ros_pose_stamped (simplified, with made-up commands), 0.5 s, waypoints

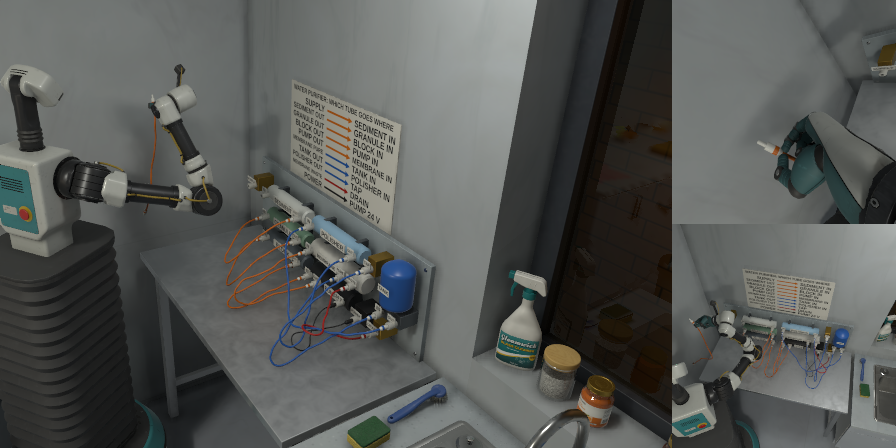R 392 -129 1406, -3 97 -23, 89 -8 -45, 0, tips 17 36 107, 19 53 109, 7 45 62, -11 43 56, -22 42 51. Base. Camera -1247 -1378 1970, 85 30 -44, 35 -93 5
pose: {position: {x: 0.3924, y: -0.1292, z: 1.4059}, orientation: {x: -0.664, y: -0.416, z: -0.313, w: 0.537}}
gripper: {position: 0.0000}
thumb: {thumb_x: 0.0173, thumb_y: 0.0364, thumb_z: 0.1068}
index: {index_x: 0.0188, index_y: 0.0533, index_z: 0.1086}
middle: {middle_x: 0.0067, middle_y: 0.0446, middle_z: 0.0625}
ring: {ring_x: -0.0105, ring_y: 0.0431, ring_z: 0.0558}
little: {little_x: -0.0220, little_y: 0.0419, little_z: 0.0507}
base: {forward: 0.0000, left: 0.0000, turn_left: 0.000}

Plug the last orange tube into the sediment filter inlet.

pose: {position: {x: 0.3927, y: -0.1245, z: 1.4063}, orientation: {x: -0.665, y: -0.417, z: -0.312, w: 0.536}}
gripper: {position: 0.0002}
thumb: {thumb_x: 0.0184, thumb_y: 0.0433, thumb_z: 0.1034}
index: {index_x: 0.0199, index_y: 0.0476, index_z: 0.1051}
middle: {middle_x: 0.0067, middle_y: 0.0447, middle_z: 0.0624}
ring: {ring_x: -0.0108, ring_y: 0.0434, ring_z: 0.0556}
little: {little_x: -0.0215, little_y: 0.0417, little_z: 0.0509}
